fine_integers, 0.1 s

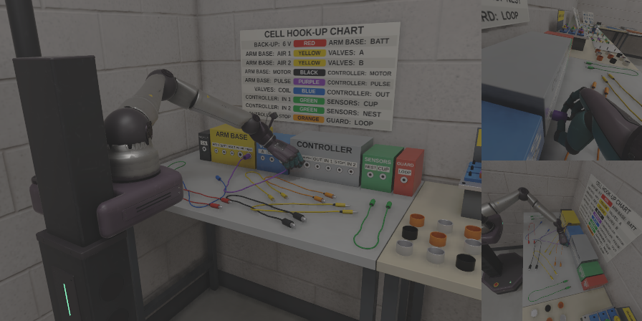R 719 -118 46, 47 -5 -88, -11 -99 0, 5, tips 16 33 106, 18 61 108, 7 45 63, -10 43 56, -22 42 51. Base. Camera -542 -741 509, 79 54 -29, 56 -83 -4
71865,-11808,4598,30177,-1598,7615,472,1644,3327,10584,1786,6095,10843,653,4502,6317,-989,4252,5585,-2178,4173,5084,0,0,0

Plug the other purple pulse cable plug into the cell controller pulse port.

72871,-11548,4854,30152,-1748,7775,0,2027,5462,9318,2289,3875,9337,655,4505,6311,-1000,4274,5556,-2108,4088,5162,14,2,1
